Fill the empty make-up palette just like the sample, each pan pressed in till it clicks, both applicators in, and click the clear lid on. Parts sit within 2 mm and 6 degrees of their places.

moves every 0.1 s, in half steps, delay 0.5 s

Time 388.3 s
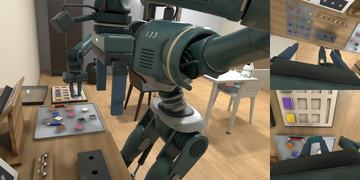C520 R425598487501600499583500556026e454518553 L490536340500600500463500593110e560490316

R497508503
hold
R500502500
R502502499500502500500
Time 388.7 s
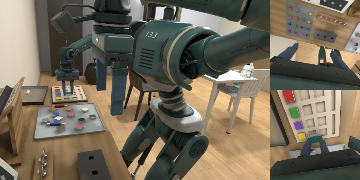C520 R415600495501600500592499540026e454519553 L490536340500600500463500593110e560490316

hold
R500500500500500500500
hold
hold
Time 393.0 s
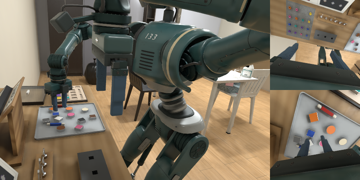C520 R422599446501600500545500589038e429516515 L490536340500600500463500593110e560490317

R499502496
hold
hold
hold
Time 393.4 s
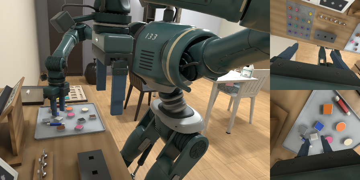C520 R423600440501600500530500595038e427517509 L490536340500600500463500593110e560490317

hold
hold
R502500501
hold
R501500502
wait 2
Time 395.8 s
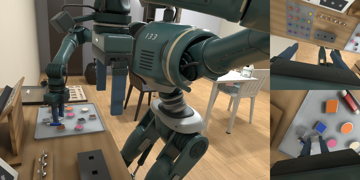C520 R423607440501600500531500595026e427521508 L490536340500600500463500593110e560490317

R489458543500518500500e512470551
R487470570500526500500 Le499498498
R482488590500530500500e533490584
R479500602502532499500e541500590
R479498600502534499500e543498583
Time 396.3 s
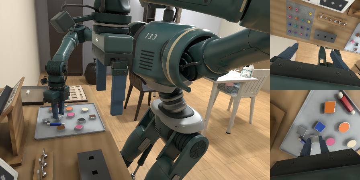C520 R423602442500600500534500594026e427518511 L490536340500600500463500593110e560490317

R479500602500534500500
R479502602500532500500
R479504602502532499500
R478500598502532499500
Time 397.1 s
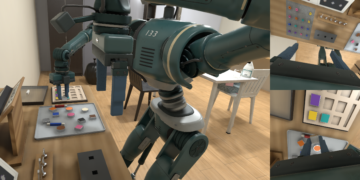C520 R414598482500600500573500569026e445516545 L490536340500600500463500593110e560489316

R494514531501520502500
R498514513501510502500
R499510504
hold
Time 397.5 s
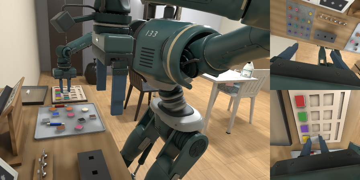C520 R411599501501600500588500548026e456518555 L490536340500600500463500593110e560489316

hold
R500500500
hold
hold
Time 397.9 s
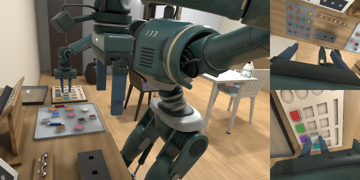C520 R410601505500600500592500539026e457519556 L490536340500600500463500593110e560489316

R500506500500502500500
R500512500
R500512500
R500510500
R500510500
R500510500
R502512499
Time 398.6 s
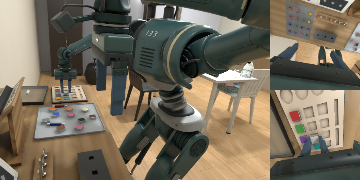C520 R410602505500600500592500538026e457519556 L490536340500600500463500593110e560489316

R502516499
R500522500
R500522500
R501524502
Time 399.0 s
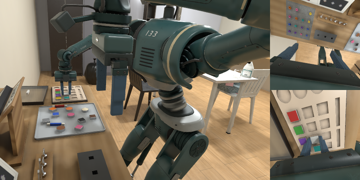C520 R410605505500600500592500538026e456519555 L490536340500600500463500593110e560489316

hold
hold
hold
R501512502
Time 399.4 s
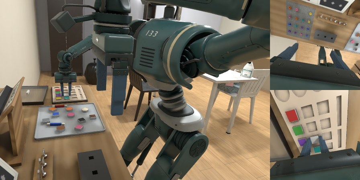C520 R410606505500600500592500538026e455519555 L491536340500600500463500593110e560489316

R501504502499502498510
R501500502499502498506
R500500500500500500500
hold
R500498500
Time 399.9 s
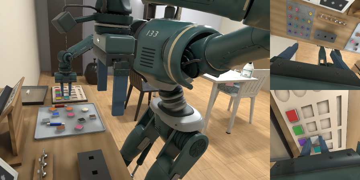C520 R410606505500600500592500538026e456519555 L491536340500600500463500593110e560489316

R500488500
R501478496500500500506
R512472478500498500500
R525472457500494500500
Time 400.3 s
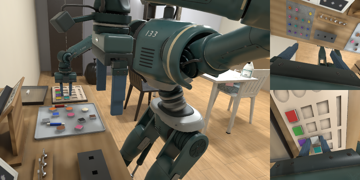C520 R410606505500600500593500538032e456520555 L490536340500600500463500593110e560489316

R538480437500492500500
R546492422500490500500
R551500419502490499500e460498468
R551502417500490500500e455496461
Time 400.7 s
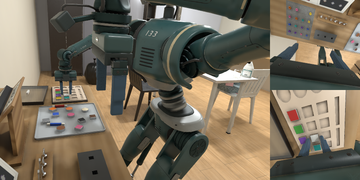C520 R411602503500600500592500538038e457519555 L490536340500600500463500593110e560489316

R551500417500488500500e451494454
R551500417499488498500
R550500419499490498500
R551500419500490500500
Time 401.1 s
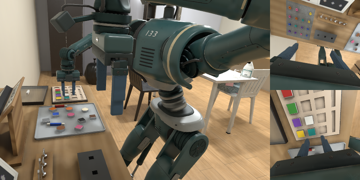C520 R421599487500600500589500545038e451519550 L490536340500600500463500593110e560489316

R551500417500490500500
R548500420500490500500e456506419
R544500427498490499500e465500421
R539500435498488499500e473504427
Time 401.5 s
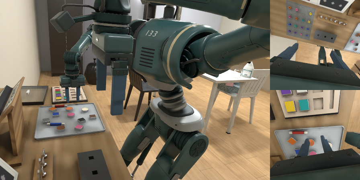C520 R432599469500600500585500552038e440518538 L490536340500600500463500593110e560489316

R533500447500488500500
R526502459500490500500
R515504473
R508504485
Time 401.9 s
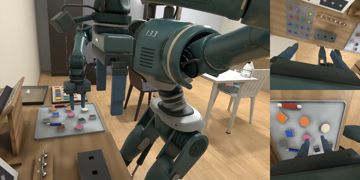C520 R442599451500600500581500559038e430519521 L490536340500600500463500593110e560489316

R504504493498498501500
hold
hold
R500500500
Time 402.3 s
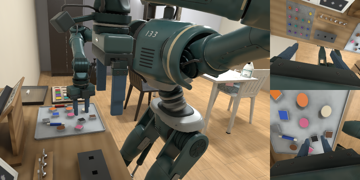C520 R448600442500600500577500564038e427521509 L490536340500600500463500593110e560489316

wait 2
R499514498
R499526498
R499526498
R500520500
R500514500
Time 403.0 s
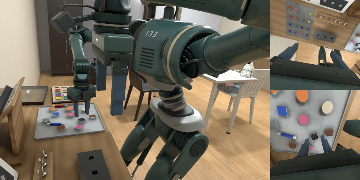C520 R449600441500600499576500565038e427522509 L490536340500600500463500593110e560489316

R500508500
hold
R500500500
R500500500500500500479
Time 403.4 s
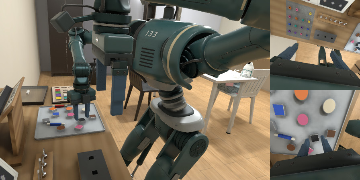C520 R449605440500600500576500565038e427525507 L490536340500600500463500593110e560489316

hold
hold
hold
hold
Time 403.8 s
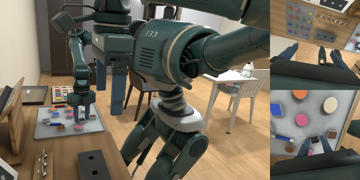C520 R449607440500600500576500565038e427525507 L490536340500600500463500593110e560489316

hold
R500488500
R499474502
R490462517500502500500
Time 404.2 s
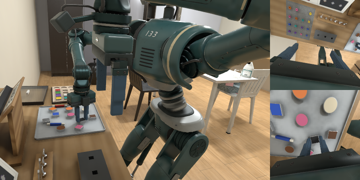C520 R449607440500600500576500565026e427525507 L490536340500600500463500593110e560489316

R479458537502506499500
R465470560502508499500
R454488578500508500500e532478589
R450498585500508500500
R452500585500510500500
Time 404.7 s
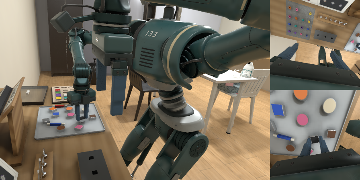C520 R448603441500600499576501565026e427522510 L490536340500600500463500593110e560489316

R450500587500510500500
R450502587500510500500
R452502585502510499500
R450500585502508499500
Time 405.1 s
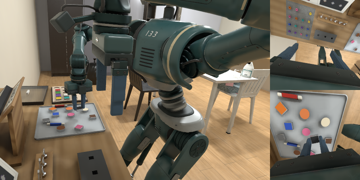C520 R440597455500600500580500560026e434518528 L490536340500600500463500593110e560489316

R450500585501508502500
R450500585501510502500
R450500585500510500500
R452500585500508500500
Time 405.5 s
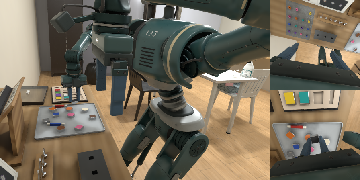C520 R429598474500600499584500554026e445518545 L490536340500600500463500593110e560489316

R456502579502508501500
R462504569502510499500
R466508556500510500500
R474512541500508500500
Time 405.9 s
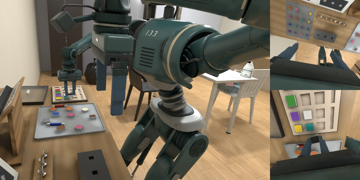C520 R418598493500600499588500548026e456518555 L490536340500600500463500593110e560489316

R484514523501506502500
R495512510
R499508504
R498504501
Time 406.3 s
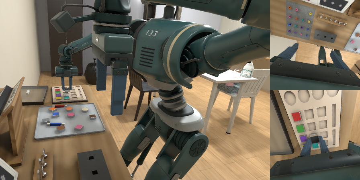C520 R409598510501600500591499542026e461519558 L490536340500600500463500593110e560489316

hold
hold
R500500500
hold
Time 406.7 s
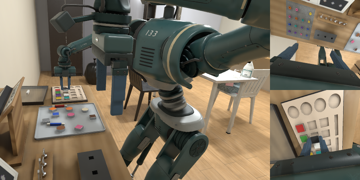C520 R406601515500600500592500539026e461519558 L490536340500600500463500593110e560489316

hold
R502506499
R502512499
R502514499
R500512500
R500510500
R501510502
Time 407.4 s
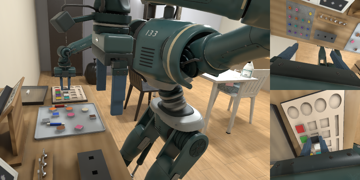C520 R406601515500600500592500539026e460519558 L490536340500600500463500593110e560489316

R501512502
R500514500
R500520500
R502526499
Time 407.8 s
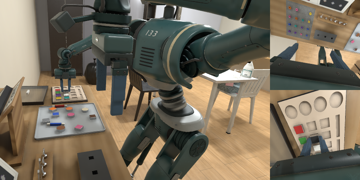C520 R406604514500600500592500539026e460520557 L490536340500600500463500593110e560489316

hold
R502524501
hold
hold
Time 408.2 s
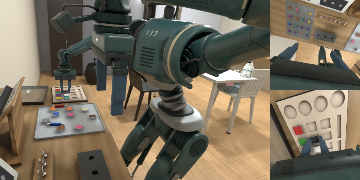C520 R406606515500600500592500539026e459520557 L490536340500600500463500593110e560489316

R502512501
R502502501499500498510
R502500501499500498506
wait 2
R500498500
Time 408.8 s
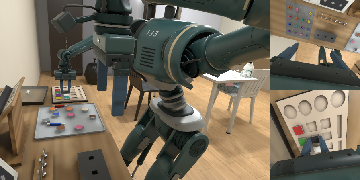C520 R406606514499600500592501538026e459520557 L491536340500600500463500593110e560489316

R500488500
R503478495500500500506
R516472477
R535472457
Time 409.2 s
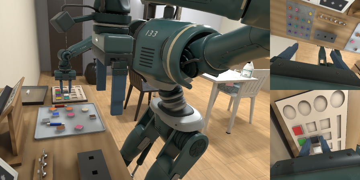C520 R406606515500600500592500539032e459520557 L490536340500600500463500593110e560489316

R553482437
R563494423e483494492
R566500419e472494483
R566500419500498500500e464496477
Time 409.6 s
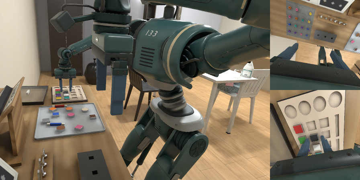C520 R408602513500600500592500539038e461519558 L490536340500600500463500593110e560489316

R569500420
R569500420
R569500420499498498500
R567500420
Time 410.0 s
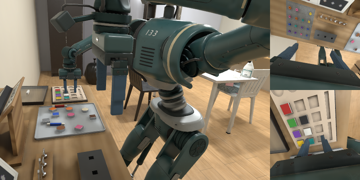C520 R420599497500600500592500538038e458518556 L490536340500600500463500593110e560489316

R567500420
R567500420e439508418
R561500424e442504415
R555500432
